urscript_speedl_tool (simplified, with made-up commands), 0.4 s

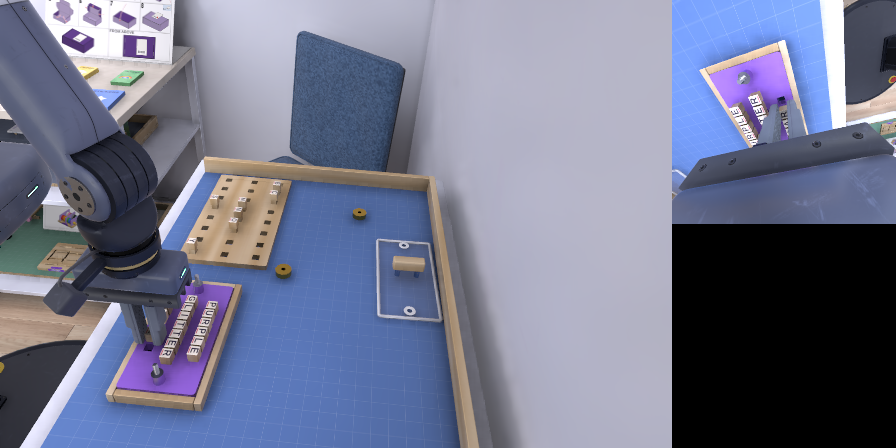R -206 471 390, -1 100 0, -100 -1 8, 12. Base. Camera 518, 3 60 80, 100 -5 0

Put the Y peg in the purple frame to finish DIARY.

speedl(in_tool([0.000, 0.001, -0.003, 0.00, 0.00, 0.00]), a=5)
rq_move(192)
set_base([0.000, 0.000, 0.000])
